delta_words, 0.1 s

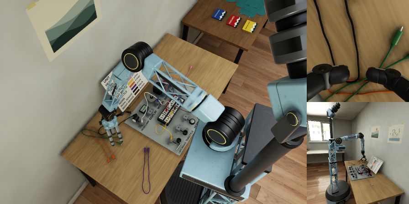R -290 1580 773, -9 99 11, 43 14 -89, 23, tips 0 -24 158, 30 124 157, 0 22 160, -30 125 157. Base. Camera 1657, 0 85 53, 100 0 0

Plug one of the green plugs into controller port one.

R right 2 down 2 near 6 tipaway 1 cw 2 tipright 5 open 1t500499500i500499500m500500500r500500499 B500500500
